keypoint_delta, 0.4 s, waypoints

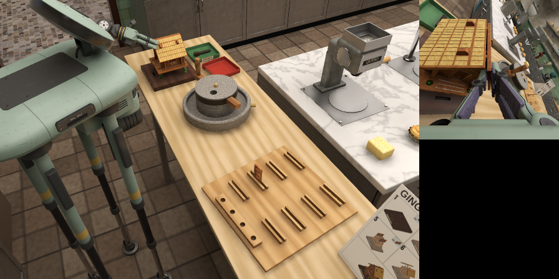R -313 846 1575, 91 41 -4, 29 -71 -65, 6. Base. Camera 1045, -3 69 72, 100 5 0

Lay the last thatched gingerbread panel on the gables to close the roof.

R500500500501496497498505505 B500501500
